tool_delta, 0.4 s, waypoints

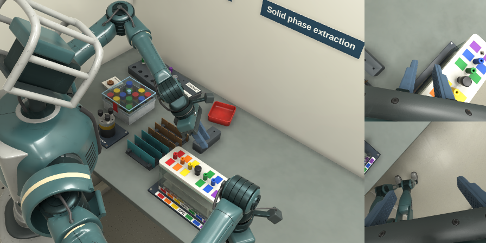R 155 912 552, 0 100 0, 32 0 -95, 110. L 124 992 982, 53 84 -10, -17 -1 -99, 28. Base. Camera 1188, 4 68 73, 100 -6 0

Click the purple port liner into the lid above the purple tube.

R500500500 L448357482515498476500 B500500500
